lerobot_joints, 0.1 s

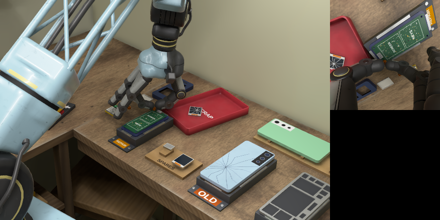R joints 10 48 30 96 -22 46 -108, 726 164 42, -9 9 -99, -72 69 13, 1, tips 0 -13 159, 30 98 175, 0 11 161, -30 105 172. Torso joints 475. Camera -268 -545 806, 70 47 -53, 57 -82 2
{"j1.pos": 9.8, "j2.pos": 48.2, "j3.pos": 30.2, "j4.pos": 96.4, "j5.pos": -22.3, "j6.pos": 46.0, "j7.pos": -107.6, "grip.pos": 0, "thumb_x.pos": 0.0, "thumb_y.pos": -13.4, "thumb_z.pos": 158.6, "index_x.pos": 30.3, "index_y.pos": 98.5, "index_z.pos": 175.2, "middle_x.pos": 0.0, "middle_y.pos": 10.6, "middle_z.pos": 161.0, "ring_x.pos": -30.3, "ring_y.pos": 104.8, "ring_z.pos": 172.4, "t1.pos": 475.2}

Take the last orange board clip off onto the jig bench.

{"j1.pos": 9.8, "j2.pos": 48.2, "j3.pos": 30.2, "j4.pos": 96.3, "j5.pos": -22.2, "j6.pos": 46.1, "j7.pos": -107.6, "grip.pos": 0, "thumb_x.pos": 0.0, "thumb_y.pos": 10.0, "thumb_z.pos": 140.0, "index_x.pos": 30.3, "index_y.pos": 98.1, "index_z.pos": 175.4, "middle_x.pos": 0.0, "middle_y.pos": -26.4, "middle_z.pos": 128.6, "ring_x.pos": -30.3, "ring_y.pos": 107.2, "ring_z.pos": 170.9, "t1.pos": 475.2}
